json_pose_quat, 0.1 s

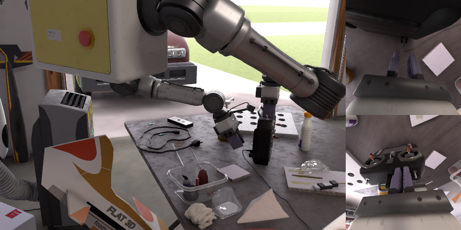R 521 -253 178, 0 0 -100, -96 -27 0, 6. L 476 -167 61, 15 -51 -85, -96 -28 0, 21. Base. Camera -584 -651 553, 77 56 -32, 59 -81 1
{"right": {"position": [0.521, -0.253, 0.178], "rotation": [0.001, -0.797, 0.604, -0.001], "gripper": 0.006}, "left": {"position": [0.476, -0.167, 0.061], "rotation": [0.164, 0.768, -0.579, 0.220], "gripper": 0.021}, "base": [0.000, 0.000, 0.000]}

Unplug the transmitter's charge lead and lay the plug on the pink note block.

{"right": {"position": [0.518, -0.253, 0.165], "rotation": [0.002, -0.797, 0.604, 0.001], "gripper": 0.008}, "left": {"position": [0.480, -0.177, 0.052], "rotation": [0.164, 0.768, -0.579, 0.219], "gripper": 0.017}}
